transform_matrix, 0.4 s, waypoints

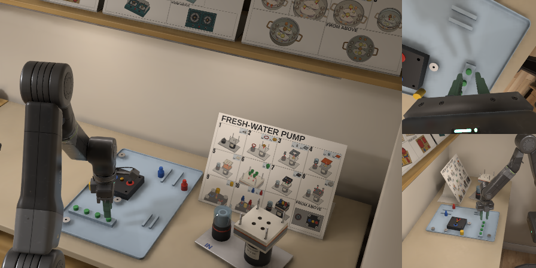R 489 -3 61, 0 0 -100, -96 -29 0, 30. Base. Camera -711 -540 1219, 81 17 -56, 23 -97 4
matrix: 0.288 -0.958 0.000 0.489 -0.958 -0.288 -0.003 -0.003 0.003 0.001 -1.000 0.061; gripper: 0.030
base: 0.000 0.000 0.000

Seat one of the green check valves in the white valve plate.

matrix: 0.288 -0.958 0.000 0.490 -0.958 -0.288 -0.003 -0.002 0.003 0.001 -1.000 0.032
